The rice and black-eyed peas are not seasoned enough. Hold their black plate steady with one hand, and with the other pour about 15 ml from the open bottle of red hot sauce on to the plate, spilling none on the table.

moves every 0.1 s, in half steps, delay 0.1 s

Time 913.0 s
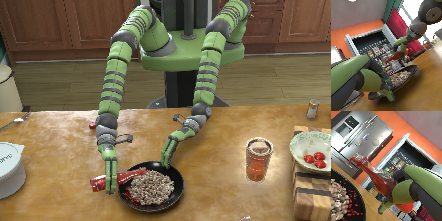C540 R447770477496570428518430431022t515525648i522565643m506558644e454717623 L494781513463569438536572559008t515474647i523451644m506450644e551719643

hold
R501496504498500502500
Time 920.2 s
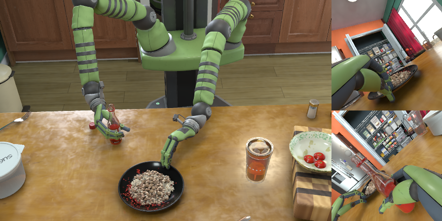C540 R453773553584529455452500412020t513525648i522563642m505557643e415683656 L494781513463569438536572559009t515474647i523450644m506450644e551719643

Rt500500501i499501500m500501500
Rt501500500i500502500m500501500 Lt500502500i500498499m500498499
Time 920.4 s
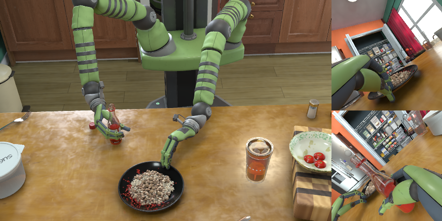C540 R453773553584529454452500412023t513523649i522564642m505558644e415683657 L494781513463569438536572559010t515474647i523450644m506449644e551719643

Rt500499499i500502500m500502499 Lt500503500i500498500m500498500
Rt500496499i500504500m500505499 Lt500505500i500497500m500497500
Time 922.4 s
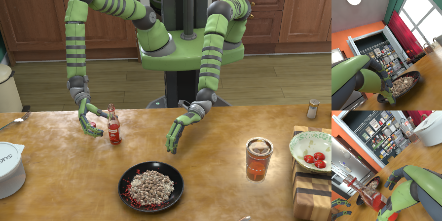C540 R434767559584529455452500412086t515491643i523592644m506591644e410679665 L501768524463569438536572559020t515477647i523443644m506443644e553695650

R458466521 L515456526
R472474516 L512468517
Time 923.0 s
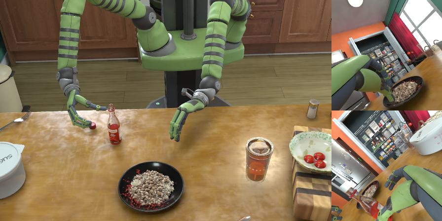C540 R427762563584529455452500412086t515491643i523592644m506591644e410676669 L503761528463569438536572559018t515476647i523443644m506443644e555689653

hold
hold
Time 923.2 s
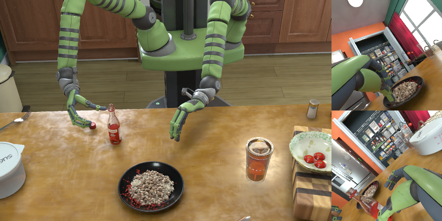C540 R427761563584529455452500412086t515491643i523592644m506591644e410676669 L503761528463569438536572559018t515476647i523443644m506443644e555689653

hold
hold
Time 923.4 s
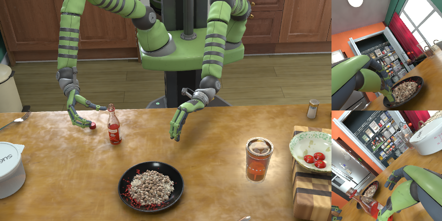C540 R427761563584529455452500412086t515491643i523592644m506591644e410676669 L503761528463569438536572559018t515476647i523443644m506443644e555689653

R504498499
hold
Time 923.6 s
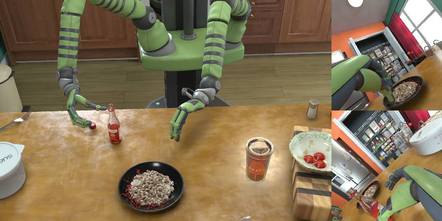C540 R427761563584529455452500412086t515491643i523592644m506591644e410676669 L503761528463569438536572560018t515476646i523443644m506443644e555689653

hold
hold
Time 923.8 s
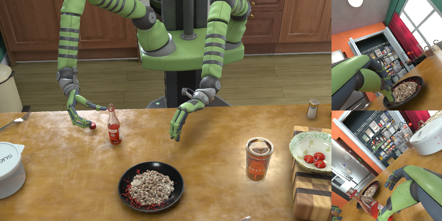C540 R427762562584529455452500412086t515491643i523592644m506591644e410676669 L504761528463569438536572560018t515476647i523443644m506443644e555689653

hold
hold
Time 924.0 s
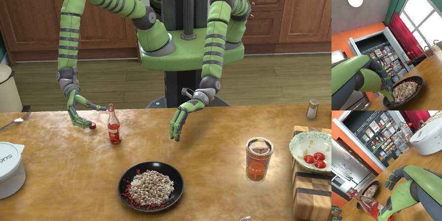C540 R427762562584529455452500412086t515491643i523592644m506591644e410676669 L504761528463569438536572560018t515476646i523443644m506443644e555689653

hold
hold
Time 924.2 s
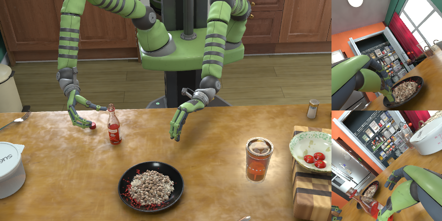C540 R427762562584529455452500412086t515491643i523592644m506591644e410676669 L504761528463569438536572560018t515476646i523443644m506443644e555689653

hold
hold
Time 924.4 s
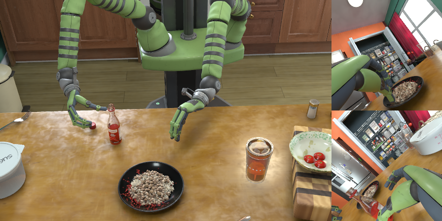C540 R427762562584529455452500412086t515491643i523592644m506591644e410676669 L504761528463569438536572560018t515476647i523443644m506443644e555689653

hold
hold
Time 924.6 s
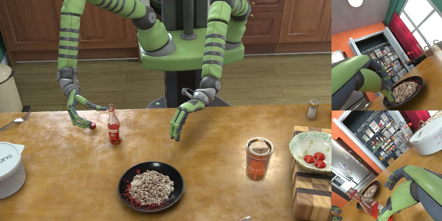C540 R427762562584529455452500412086t515491643i523592644m506591644e410676669 L504761528463569438536572560018t515476647i523443644m506443644e555689653

hold
hold
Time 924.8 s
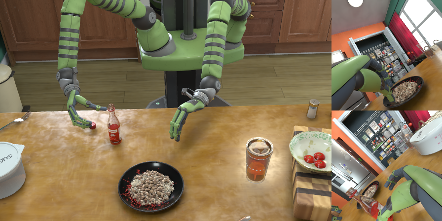C540 R427762562584529455452500412086t515491643i523592644m506591644e410676669 L504761528463569438536572560018t515476647i523443644m506443644e555689653

hold
hold
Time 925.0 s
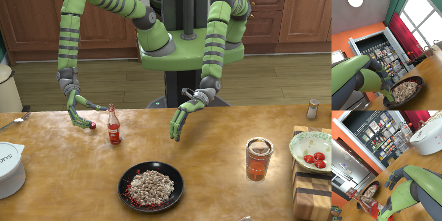C540 R427762562584529455452500412086t515491643i523592644m506591644e410676669 L504761528463569438536572560018t515476647i523443644m506443644e555689653

hold
hold
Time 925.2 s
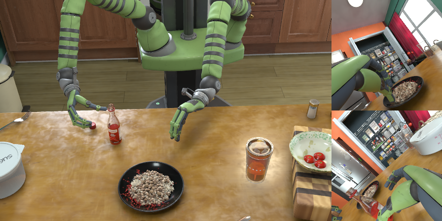C540 R427762562584529455452500412086t515491643i523592644m506591644e410676669 L504761528463569438536572560018t515476647i523443644m506443644e555689653

done
